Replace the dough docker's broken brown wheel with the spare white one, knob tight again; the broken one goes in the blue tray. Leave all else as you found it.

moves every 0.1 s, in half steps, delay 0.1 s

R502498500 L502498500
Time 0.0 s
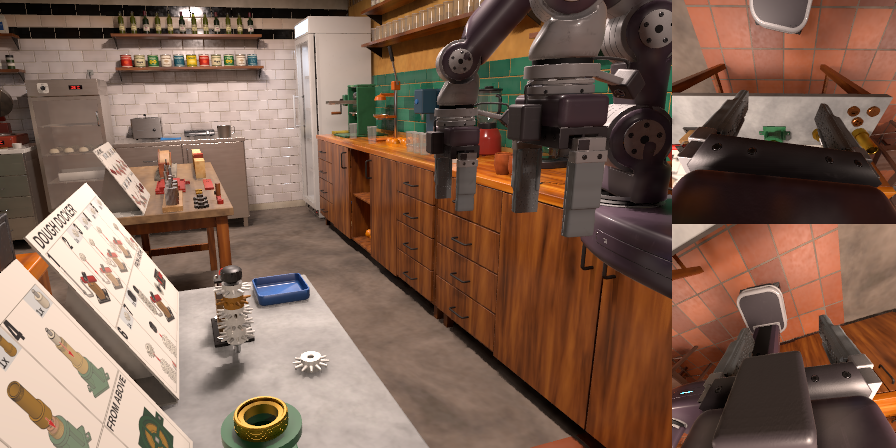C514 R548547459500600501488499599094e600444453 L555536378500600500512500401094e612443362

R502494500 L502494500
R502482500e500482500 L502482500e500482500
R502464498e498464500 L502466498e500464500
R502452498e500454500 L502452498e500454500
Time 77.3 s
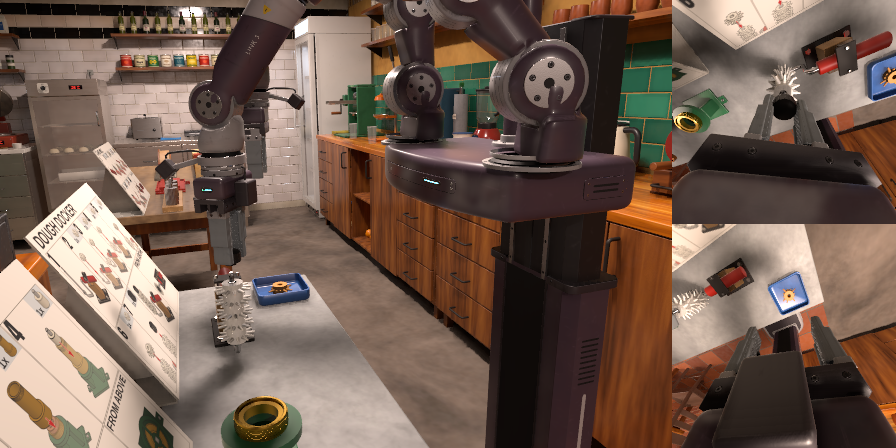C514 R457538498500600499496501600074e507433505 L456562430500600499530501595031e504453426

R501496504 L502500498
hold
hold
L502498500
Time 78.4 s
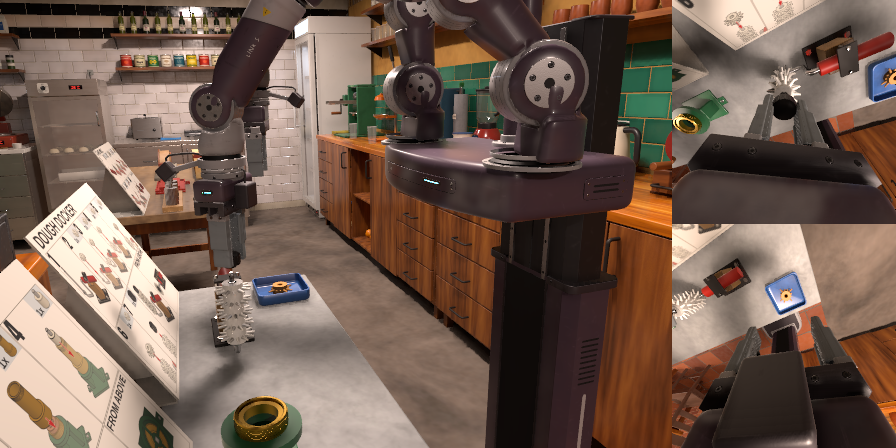C514 R457538499500600500496500600074e508432506 L456563430500600499530500595031e503454426

R502498500
L502500498
L502504498
L504508499
L504514499
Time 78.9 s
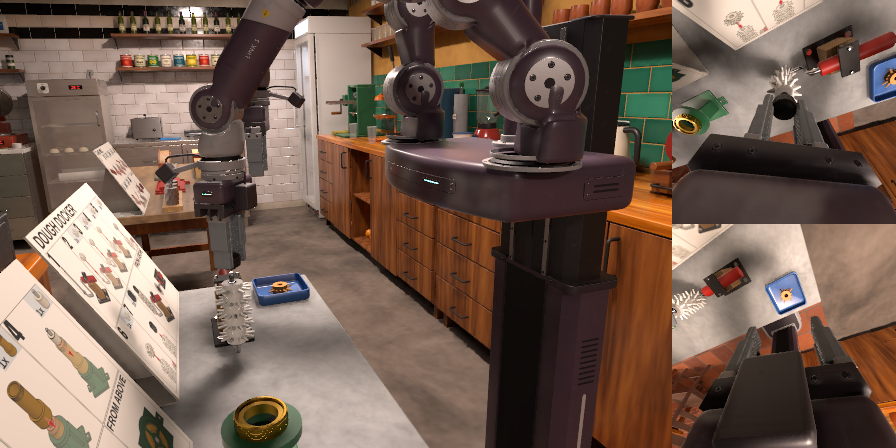C514 R458538499500600500496500600074e508432506 L456563430500600499530500595031e503454426

L502516498
L502516500
L502516500500502500500
L502510500500536500500
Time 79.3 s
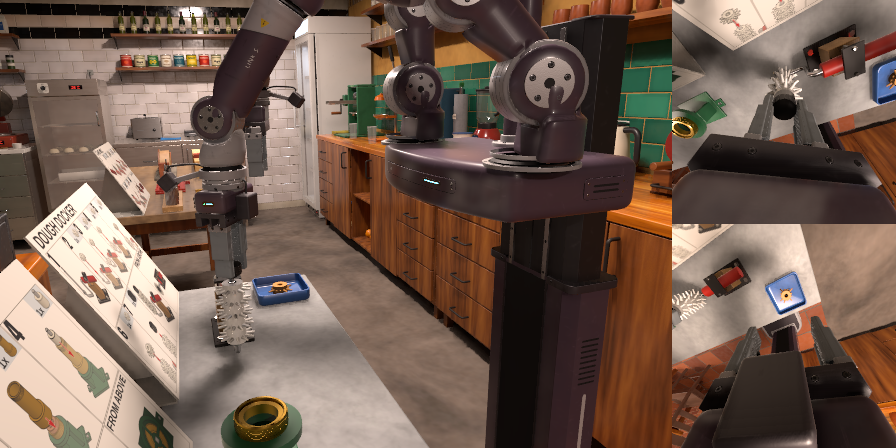C514 R457538499500600500496500600074e508432506 L456567430500600499530500595031e502456426

L502504498500576500500
L502504498500600500500
L504504499500606502500
L504504501500608502500
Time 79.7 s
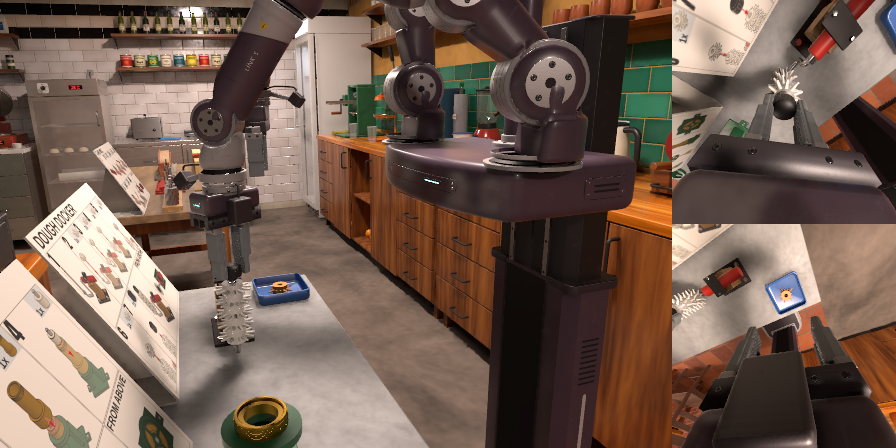C514 R458538499500600500496500600074e508432506 L456568430500600500576500565031e501457426

L504504501500608500500
L504504501500608500500
L504504501500606502500
L506504501500606502500
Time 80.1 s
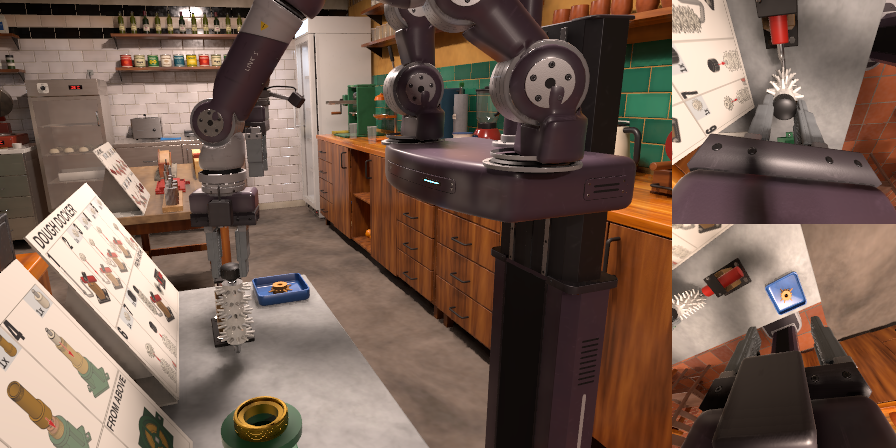C514 R458538499500600500496500600074e508432506 L456568430500600500600500492031e501457425

L506504501500606500500
L506504501500608500500
L506504501500608500500
L506504501500608500500
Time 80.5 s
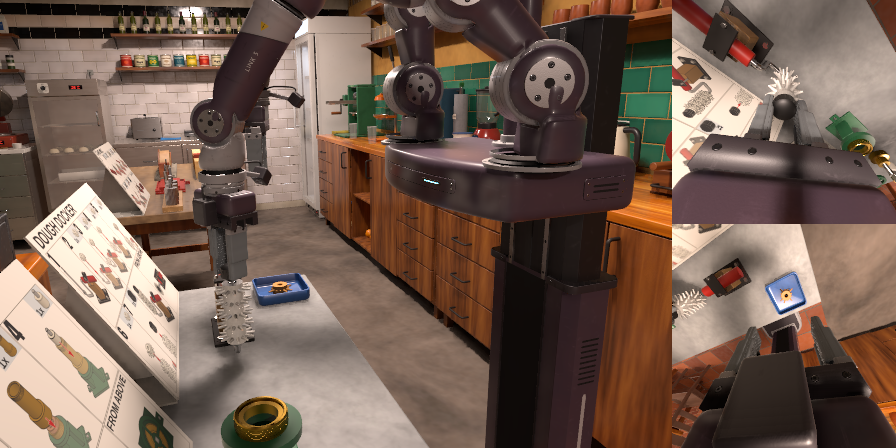C514 R457538499500600500496500600074e508432506 L456568430499600500565501424031e501457425

L508504499500606500500
L508504499500606500500
L508504499498606500500
L508504499498606500500
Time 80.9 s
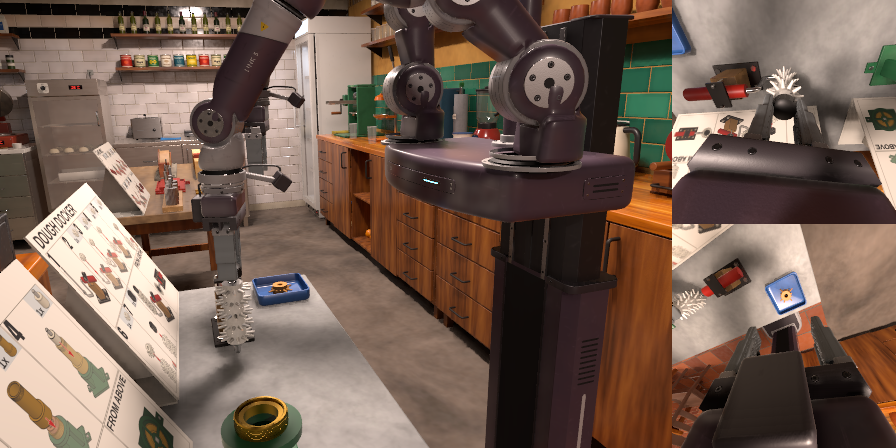C514 R457538499500600500496500600074e508432506 L456568430499600501483501401031e501457425

L508504499498608500500
L509504497498608500500
L509504497498606500500
L507504497498606500500
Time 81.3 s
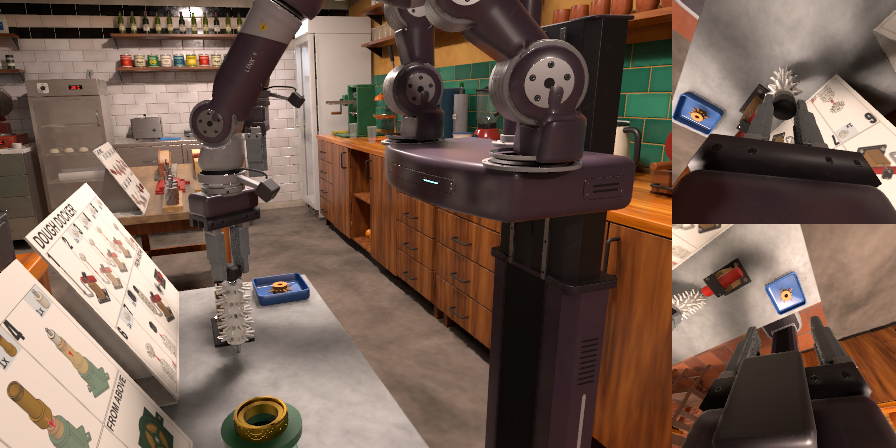C514 R457538499500600500496500600074e508432506 L456568430500600501425501434031e501457425

L507504497498608500500
L507504497498606500500
L507504497500608500500
L507504497500608502500
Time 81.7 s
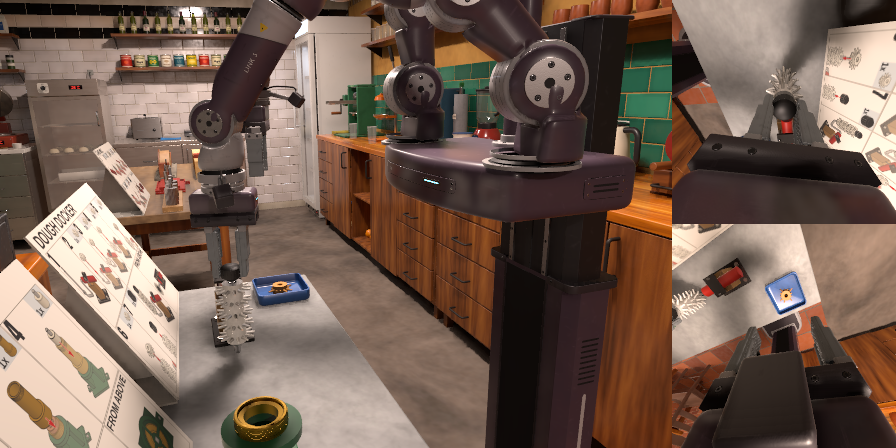C514 R458538499500600500496500600074e508432506 L456568430501600501401501516031e501458425

L505504497500606502500
L505504497500606500500
L505504497500606500500
L505504497500608502500
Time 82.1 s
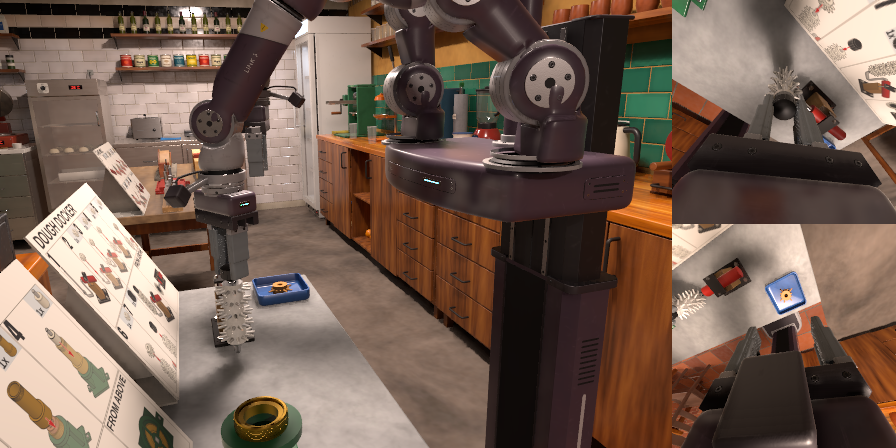C514 R458538499500600500496500600074e508432506 L456568430501600500434501575031e501458426

L505504497500604502500
L505504497500572500500
L504504499500532500500
hold
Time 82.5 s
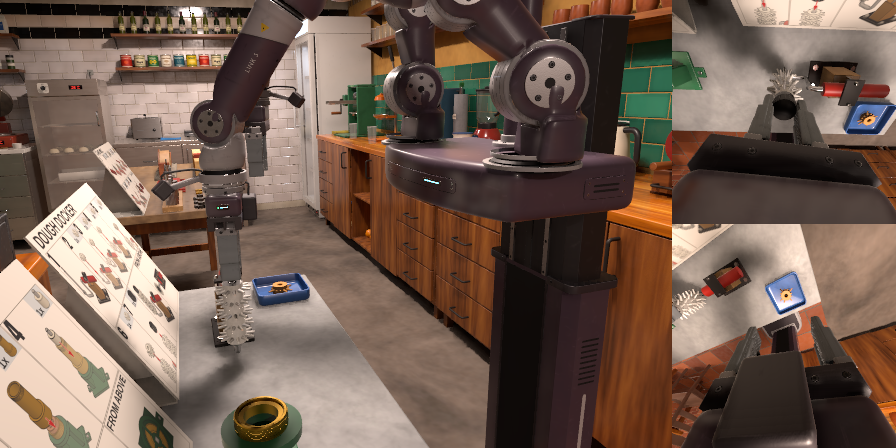C514 R458538499500600500496500600074e508432506 L456568430500600500488500599031e501458426

hold
L502498498
hold
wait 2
L502498498500500500513
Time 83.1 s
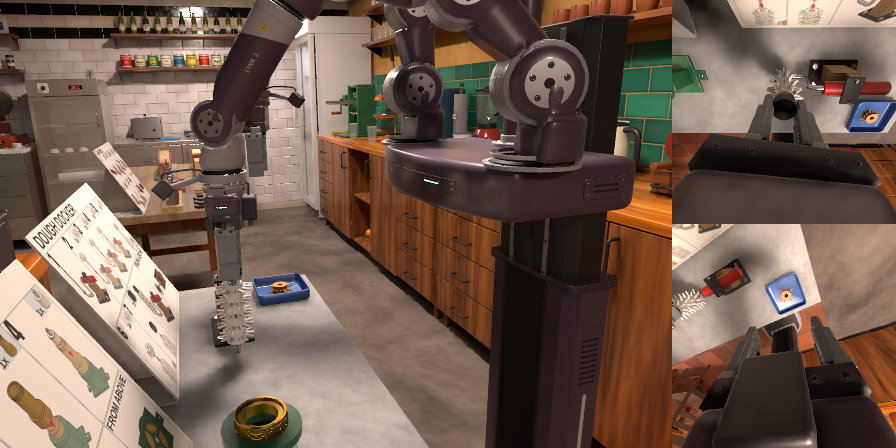C514 R457538499500600500496500600074e508432506 L456568430500600500489500599031e502457426

hold
hold
L502500500500472500500
L504502501500426500500
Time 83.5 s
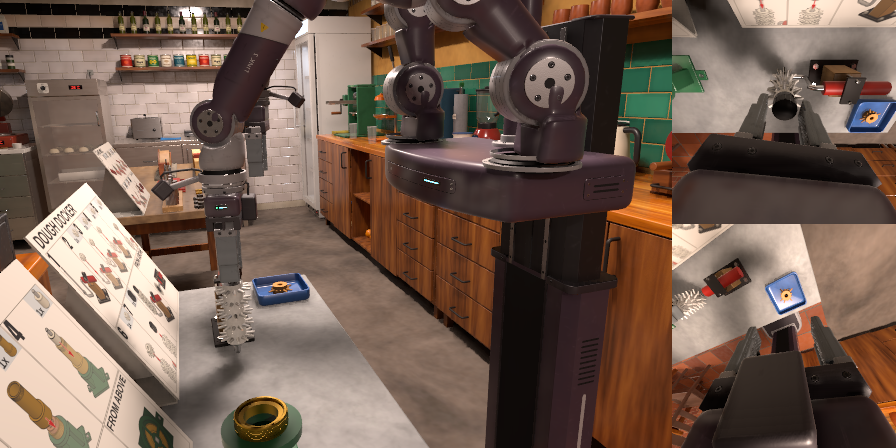C514 R457538499500600500496500600074e508432506 L456568430500600500487500599044e502458426

L504502499500398500500
L502500498500390500500
L502500498500390500500
L502498500500388500500
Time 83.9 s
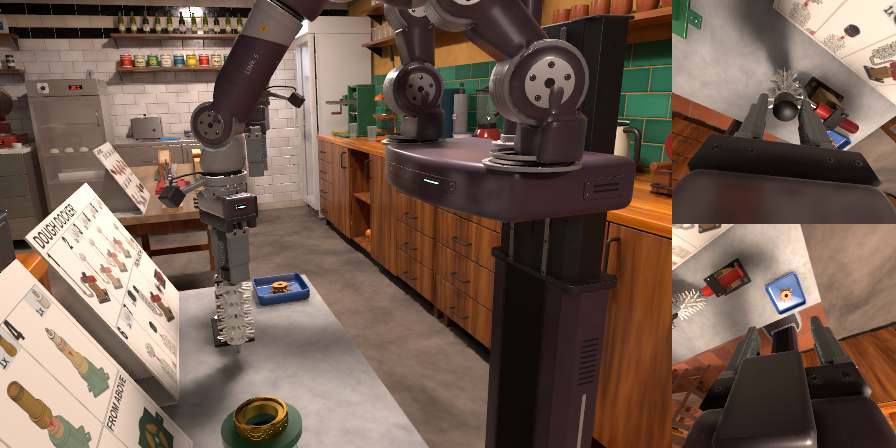C514 R458538499500600500496500600074e508432506 L456568430500600500431500573044e501458425

L502498500500388500500
L502498500500390500500
L502498500500390500500
L502498500502390500500
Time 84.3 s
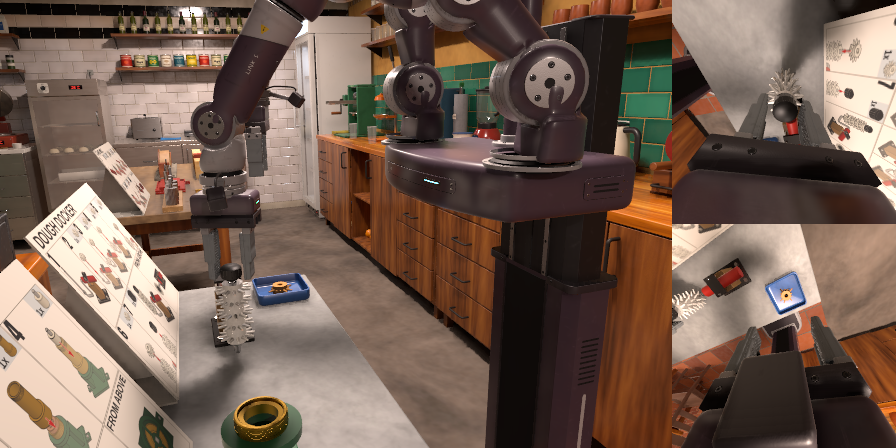C514 R458538499500600500496500600074e508432506 L456569430500600500400500499044e501458426

L502498498502388500500
L502498498500388498500
L502498498500388498500
L502498500500390500500
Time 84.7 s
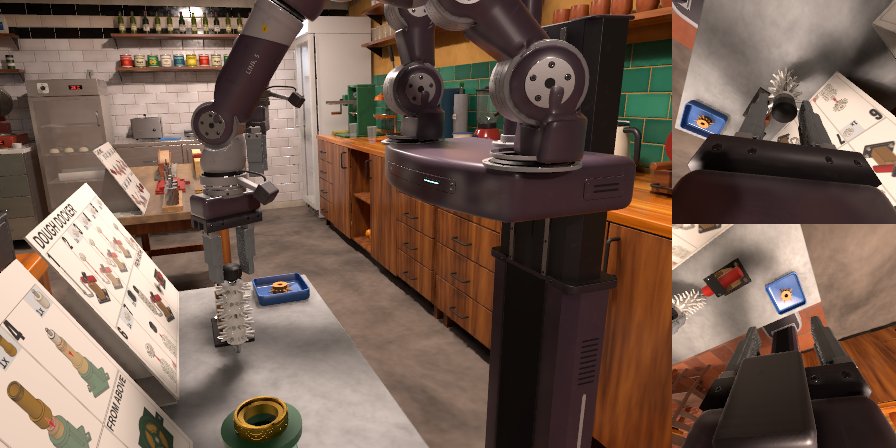C514 R458538499500600500496500600074e508432506 L456568430500600500433500426044e502458425

L502498500500390500500
L502498500502390500500
L502498498502388500500
L502498498500388500500
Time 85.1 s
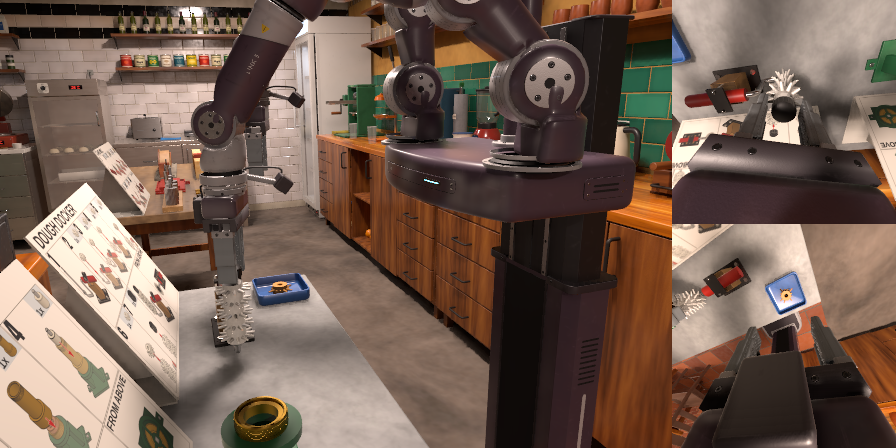C514 R458538499500600500496500600074e508432506 L456568430500600501508501400044e502458425

L502498498500390500500
L502498500500388500500
L502498500500388500500
L502498500500388500500
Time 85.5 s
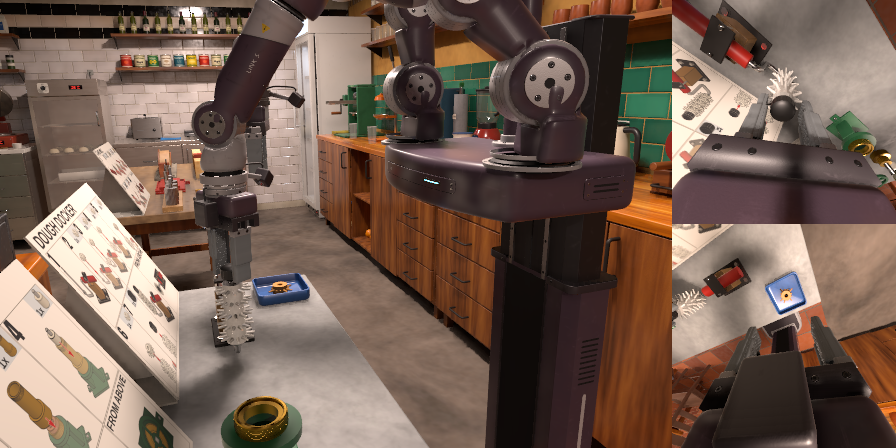C514 R458538499500600500496500600074e508432506 L456568430500600500578500438044e502458426

L502498498502390500500
L502498498502390500500
L502498498500390500500
L504498501500390500500
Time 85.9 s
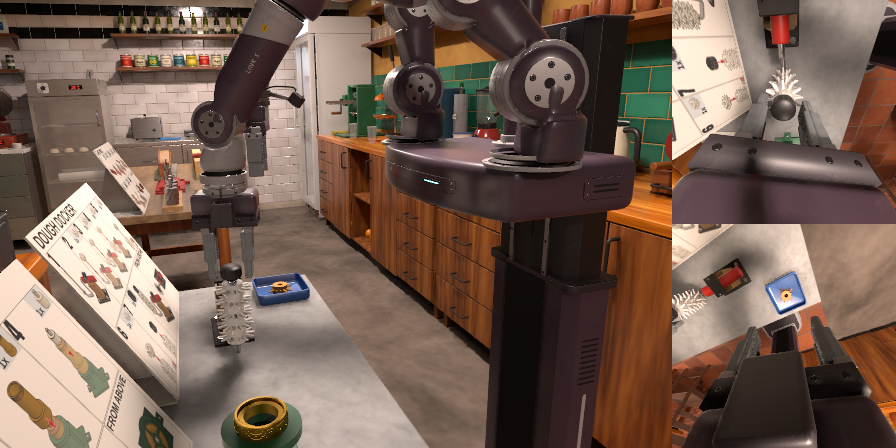C514 R458538499500600500496500600074e508432506 L456568430500600500599500516044e502458425

L504498501500418500500
L502498498500462500500
hold
hold
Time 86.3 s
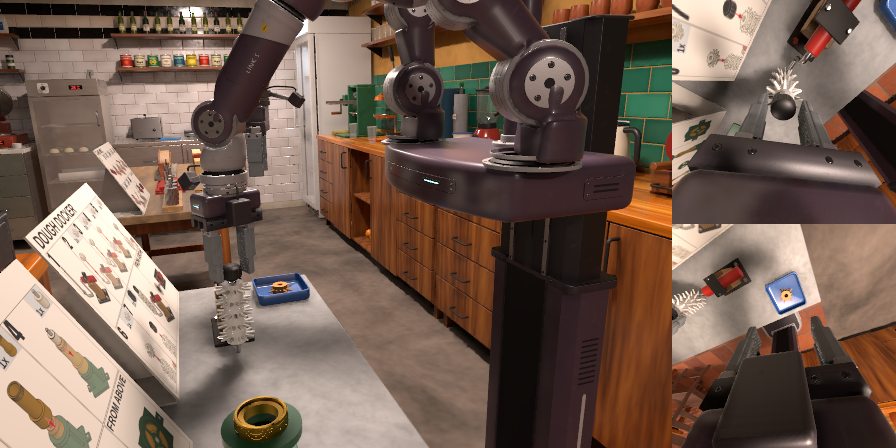C514 R458538499500600500496500600074e508432506 L456568430500600500574500567044e502458426

L502500500500500500474
hold
hold
hold
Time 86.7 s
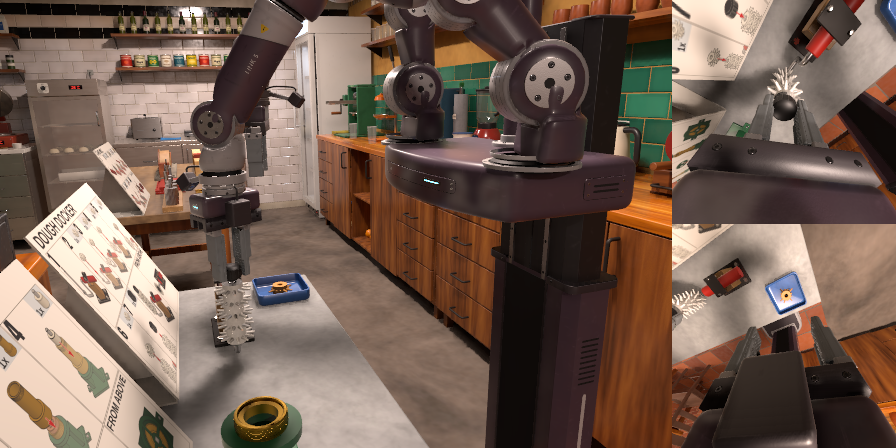C514 R457538499500600500496500600074e508432506 L456568430500600499574500567030e502458426

hold
L504498501500528500500
L504498501500572500500
L504498501500600500500
L504498501500608502500
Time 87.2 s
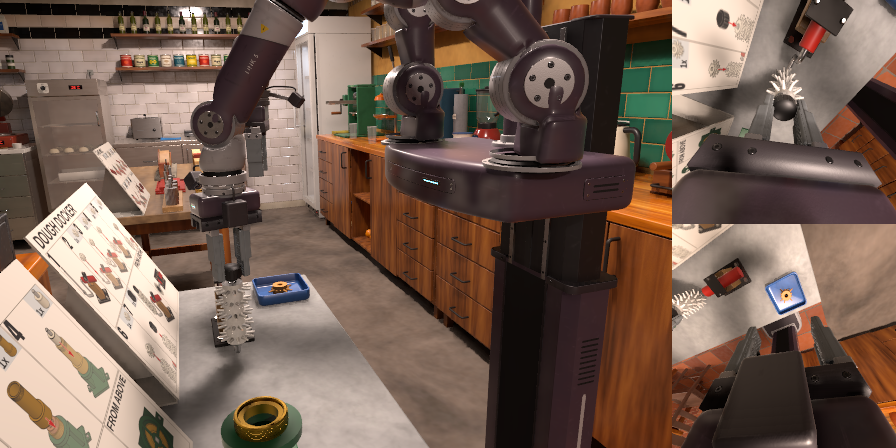C514 R457538499500600500496500600074e508432506 L456568430500600499588500547030e502458426

L504498501500610502500
L504498501500610502500
L506498501500610500500
L506498501500610500500
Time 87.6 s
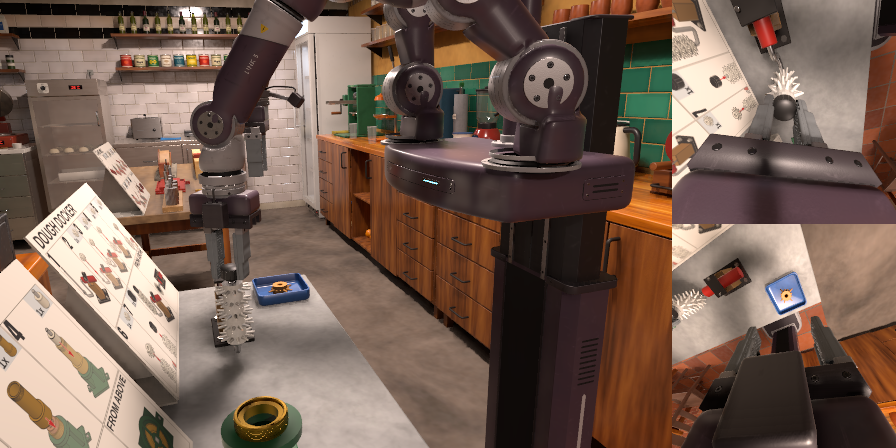C514 R457538499500600500496500600074e508432506 L456568430500600500595500470030e502458426

L506498501500610500500
L506498501500610500500
L508498501500610500500
L508498499500610500500
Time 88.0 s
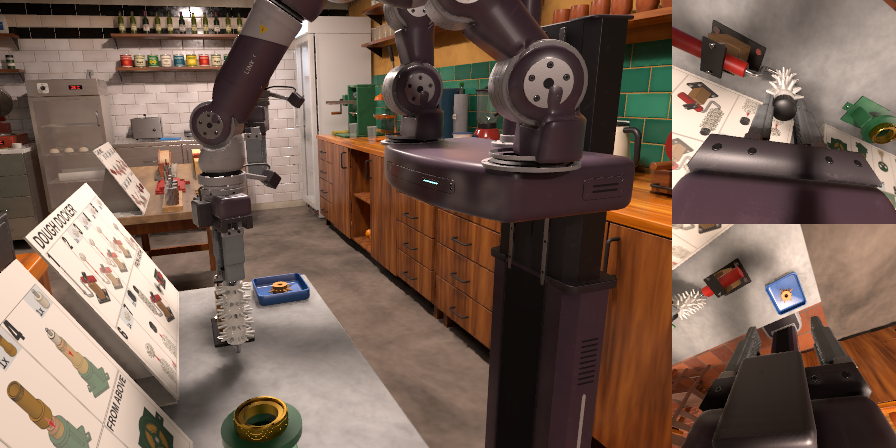C514 R457538499500600500496500600074e508432506 L456568430500600500545500410030e502458426

L508498499500610500500
L508498499500610500500
L508498499500610500500
L508498499500610500500
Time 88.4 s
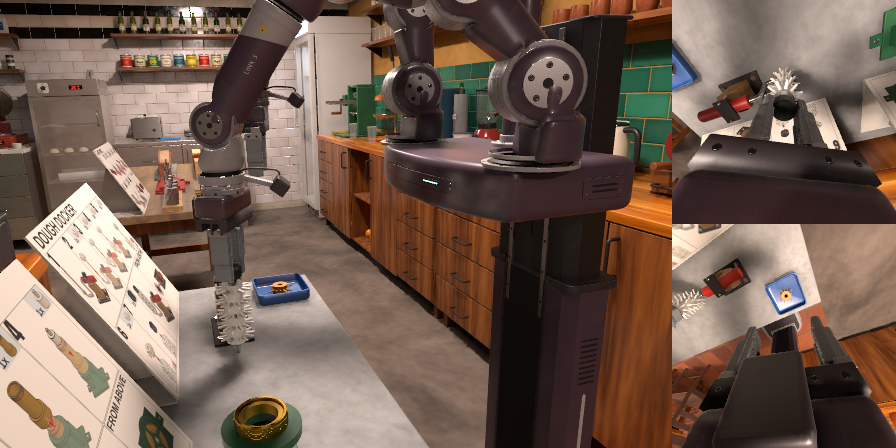C514 R457538499500600500496500600074e508432506 L456568430500600500466500406030e502458425

L509498497500610500500
L507498497500610500500
L507498497500610500500
L507498497500610500500
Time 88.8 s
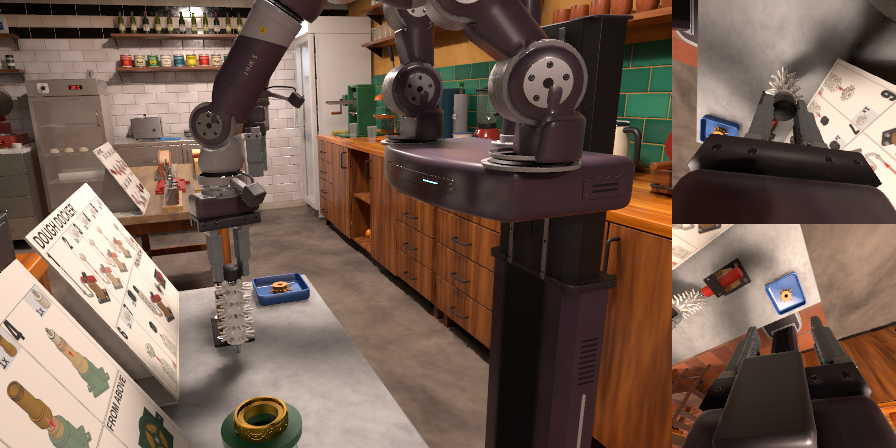C514 R457538499500600500496500600074e508432506 L456568430501600500409501459030e502458426

L507498497500610500500
L507498497500608500500
L505498497500610500500
L505498497500610500500
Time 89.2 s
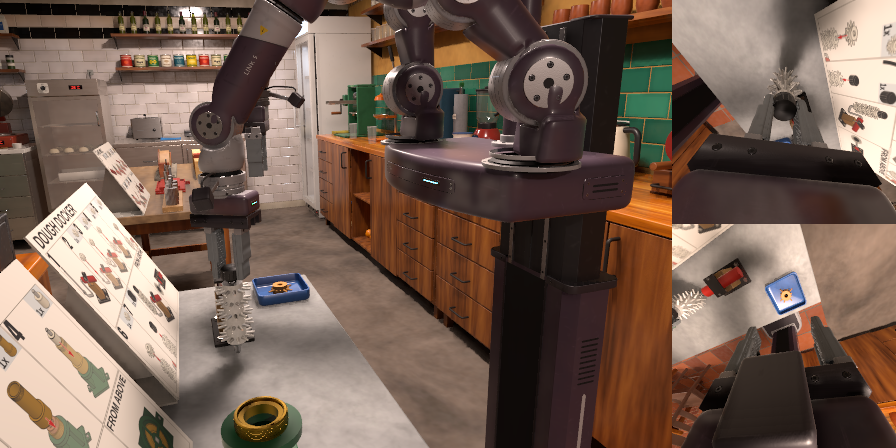C514 R457538499500600500496500600074e508432506 L456569430501600500407501537030e502458426

L505498497500582502500
L505498497500538500500
hold
hold
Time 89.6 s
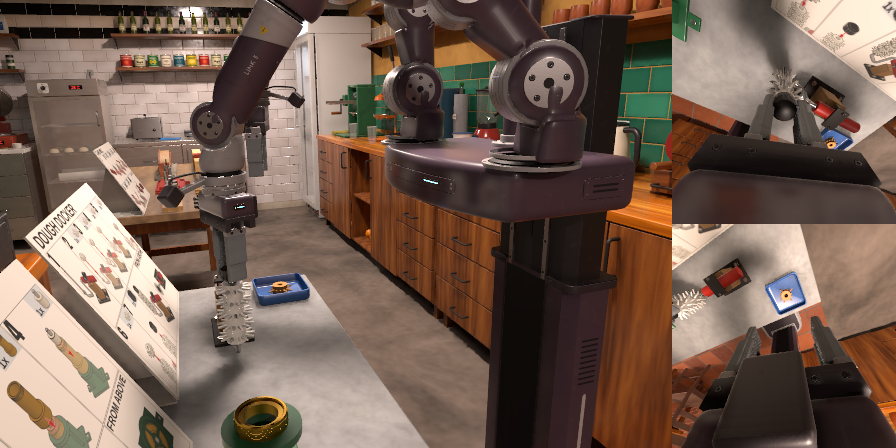C514 R457538499500600500496500600074e508432506 L456569430501600499442501581030e502458426

L505498497500500500514
hold
hold
hold
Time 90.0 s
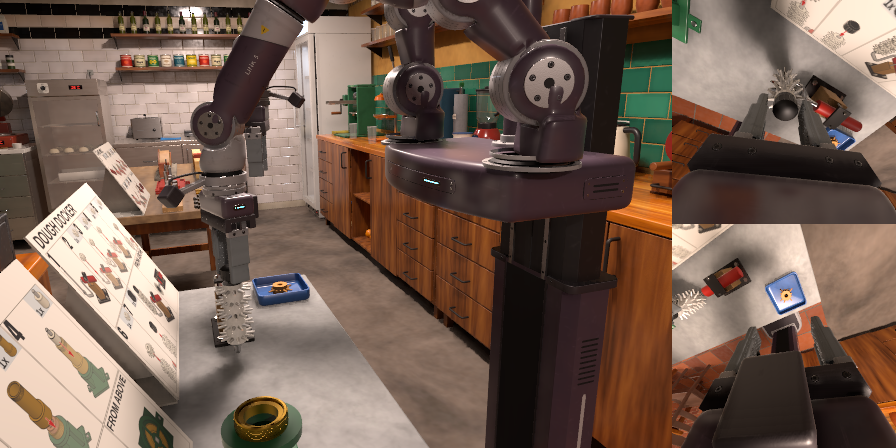C514 R458538499500600500496500600074e508432506 L456569430501600499442501582044e502458426

L500498500500490500500
L500498500500452500500
L502498500500414500500
L502498500500396500500
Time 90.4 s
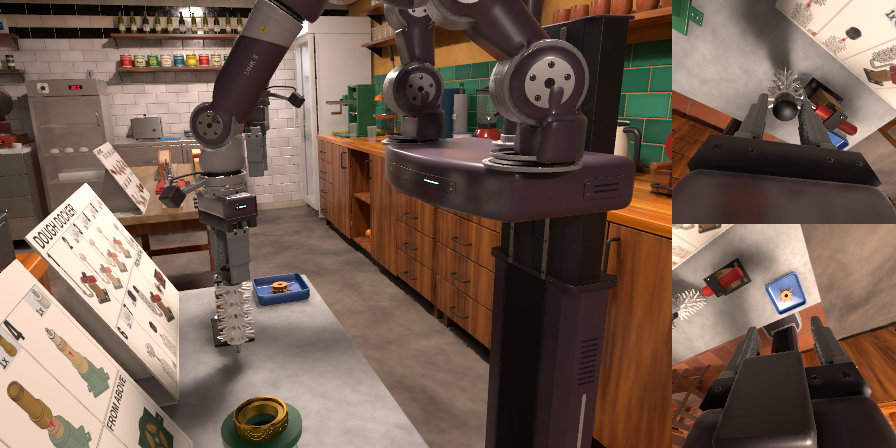C514 R457538499500600500496500600074e508432506 L456569430501600500431501572044e502458426

L502498500500394500500
L502498498500394500500
L502498498500394500500
L502498500500394500500
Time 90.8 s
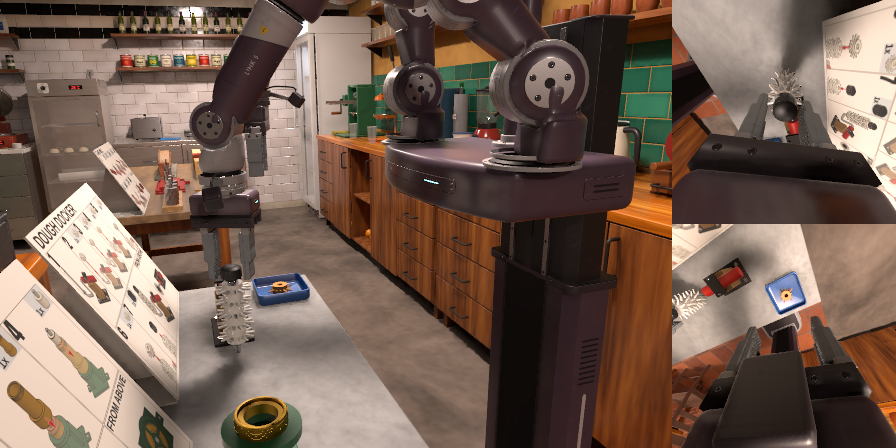C514 R458538499500600500496500600074e508432506 L456568430501600500400501504044e502458425

L502500500500394500500
L502500500500394500500
L502498498500394500500
L502498498500394500500
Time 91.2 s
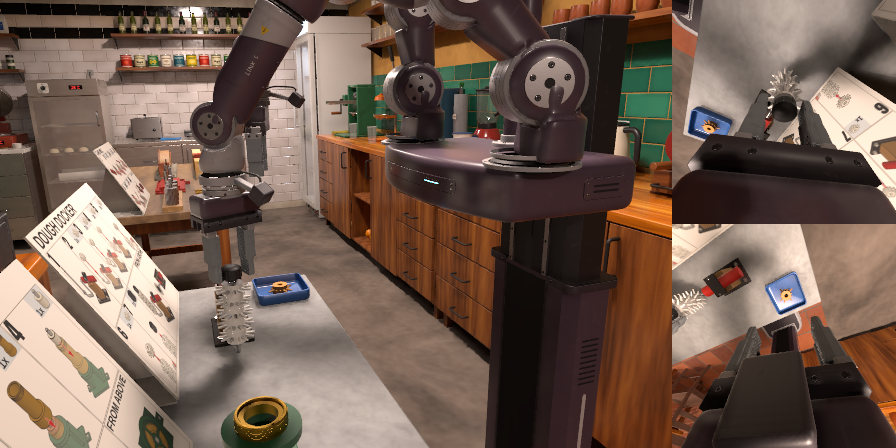C514 R458538499500600500496500600074e508432506 L456569430501600500427501432044e502458425

L502498498502394500500
L504498501502394500500
L504498501500394500500
L502498500500394500500
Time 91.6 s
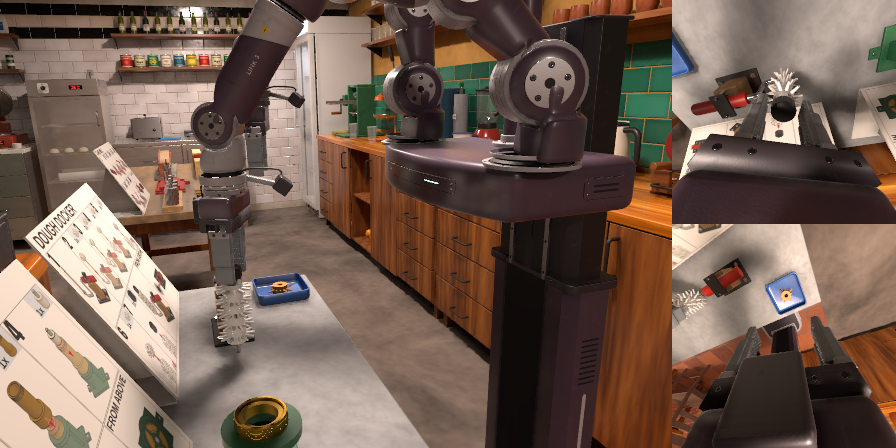C514 R458538499500600500496500600074e508432506 L456569430500600501496501400044e502458425

L502498498500394500500
L502498498500394500500
L502498498500394500500
L502498500502394500500
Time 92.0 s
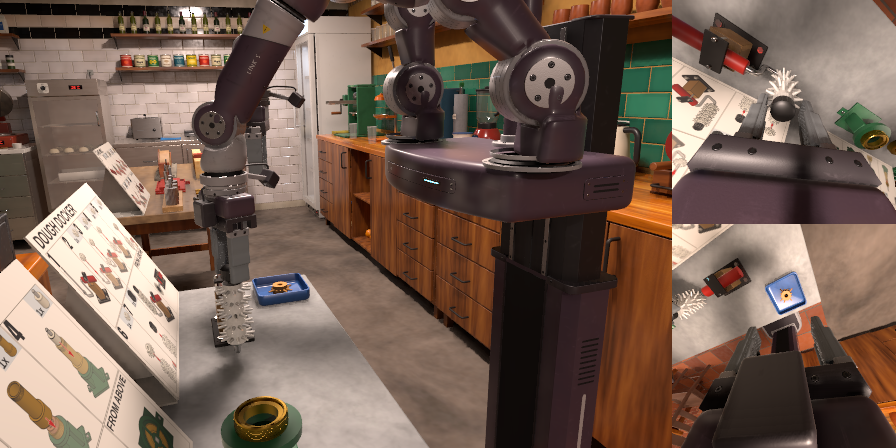C514 R458538499500600500496500600074e508432506 L456568430499600500568500427044e502458426

L502500500502394500500
L502500498500394500500
L502498498500404500500
L502498500500440500500
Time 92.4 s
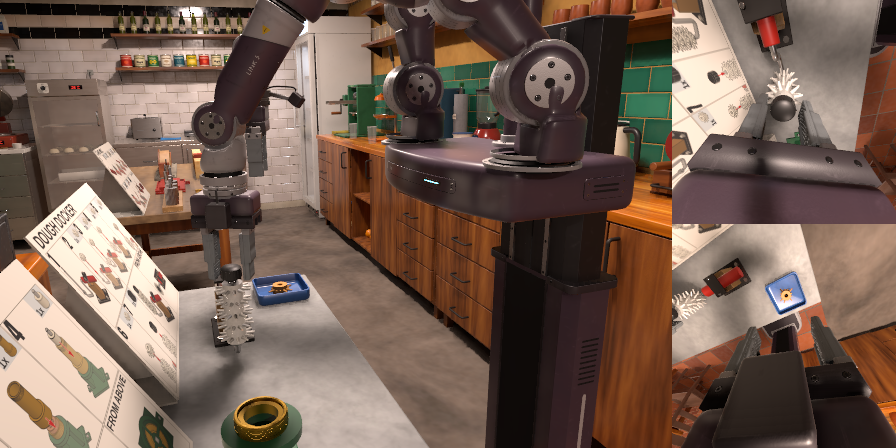C514 R458538499500600500496500600074e508432506 L456569430500600500600500496044e502458426

hold
hold
L502498498500502500474
hold
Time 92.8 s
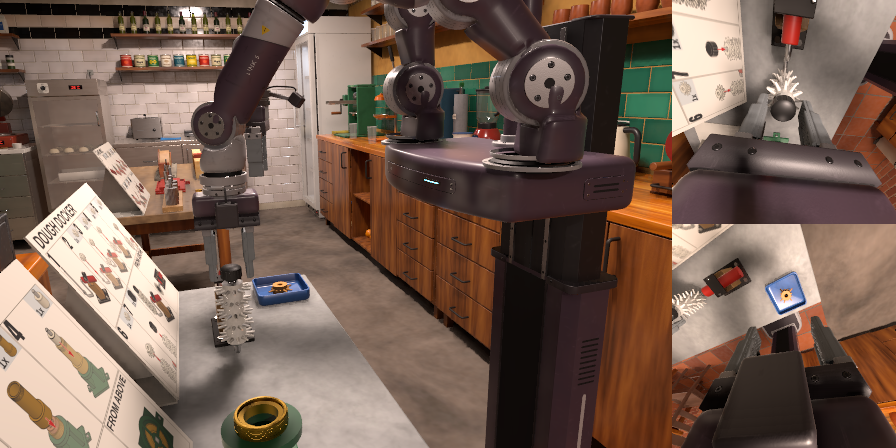C514 R458538499500600500496500600074e508432506 L456569430500600499597500523044e502458426

L504498499500500500500
hold
hold
L504498499500528500500
L504498499500572500500
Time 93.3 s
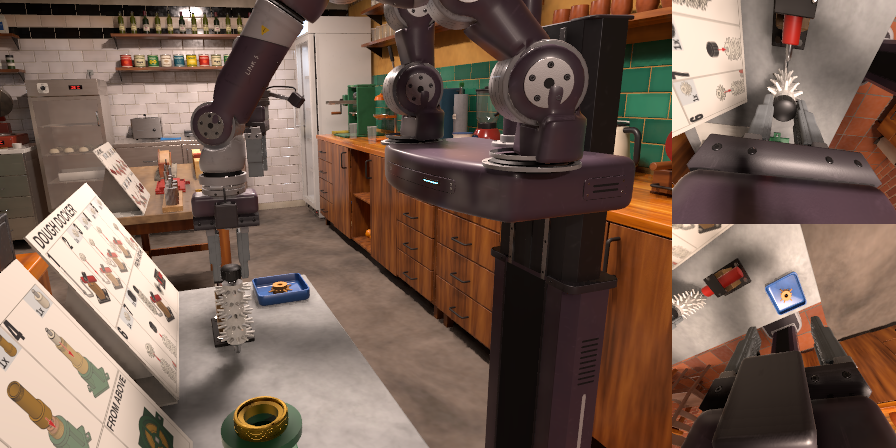C514 R457538499500600500496500600074e508432506 L456569430500600499597500523031e502458426

L504498499500600500500
L504498499500608502500
L506498499500610502500
L506498499500610500500
